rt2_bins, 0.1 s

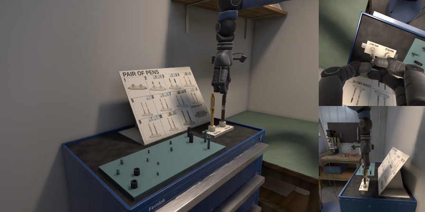R 635 -423 162, 0 0 -100, -11 99 0, 0, tips 0 -12 159, 15 15 161, -15 0 156. Base. Camera 304 400 312, 62 -75 -23, -77 -63 -2

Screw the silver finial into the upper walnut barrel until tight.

0 127 127 128 128 129 111 255 128 128 128 128 128 128 128 128 128 128 128 128
